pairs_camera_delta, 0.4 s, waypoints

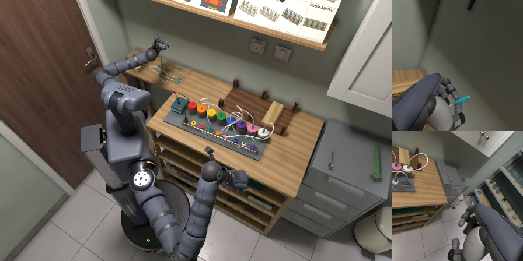R 155 219 1038, 2 58 81, 97 -21 12, 15, tips 17 26 106, 17 68 108, 6 43 74, -10 40 66, -21 39 59. L -192 -569 1701, 71 -22 67, 63 64 -45, 2, tips 18 -35 106, 18 -57 108, 7 -45 62, -10 -43 56, -22 -42 50. Base. Camera 2204, -3 -58 -81

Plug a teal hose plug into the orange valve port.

R: position x=+0 y=+0 z=+0 grip=-1 thumb thumb_x=+0 thumb_y=+0 thumb_z=+0 index index_x=+0 index_y=+0 index_z=+0 middle middle_x=-1 middle_y=+0 middle_z=+0 ring ring_x=+0 ring_y=+0 ring_z=+0 little little_x=+0 little_y=+0 little_z=+0 | L: position x=-6 y=-40 z=-58 rotation rx=+2.4 ry=-0.4 rz=-8.0 grip=-2 thumb thumb_x=+0 thumb_y=-8 thumb_z=-4 index index_x=+2 index_y=+9 index_z=-5 middle middle_x=+0 middle_y=+0 middle_z=+1 ring ring_x=+0 ring_y=+0 ring_z=+0 little little_x=+0 little_y=+0 little_z=+0 | base forward=+0 left=+0 turn_left=+0.0
